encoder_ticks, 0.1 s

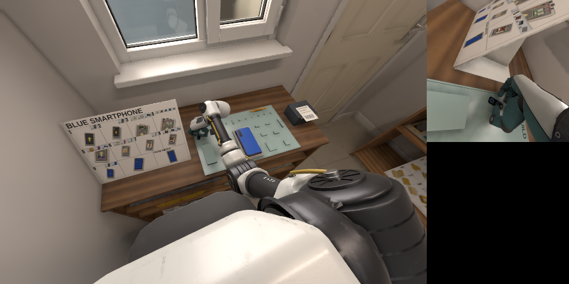R joints 26 2 75 34 -82 -62, 528 -148 17, 0 0 -100, 48 88 0, 11, tips 17 28 106, 18 65 108, 6 44 74, -10 40 66, -22 39 60. Torso joints 380. Base. Camera 65 -31 708, 49 -21 -85, -39 -92 1
2343,2065,2900,2433,1120,1347,11,17,28,106,18,65,108,6,44,74,-10,40,66,-22,39,60,380,0,0,2048

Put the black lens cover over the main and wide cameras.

2347,2067,2886,2435,1129,1341,11,17,29,107,17,65,108,6,44,74,-10,40,66,-21,39,60,380,0,0,2048
